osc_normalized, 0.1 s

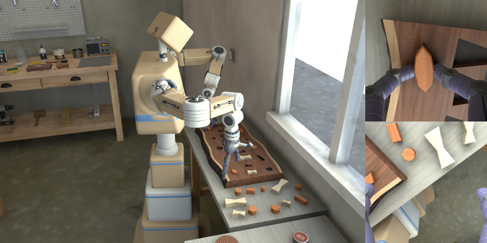R 301 -402 167, 0 0 -100, -50 -87 0, 126, tips 0 -74 146, 0 74 147. L 243 188 54, -1 6 -100, 94 35 1, 18, tips 0 15 144, 0 -19 145. Base. Camera 125 -1605 996, -2 89 -45, 100 0 -4

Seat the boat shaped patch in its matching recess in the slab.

[0.000, 0.000, 0.000, 0.000, 0.000, 0.000, -1.00, 0.000, 0.000, 0.000, 0.000, 0.000, 0.000, 0.001, -0.002, 0.013, 0.000, 0.000, 0.000, 0.80, 0.000, 0.069, 0.028, 0.000, -0.097, 0.041, 0.000, 0.000, 0.000]
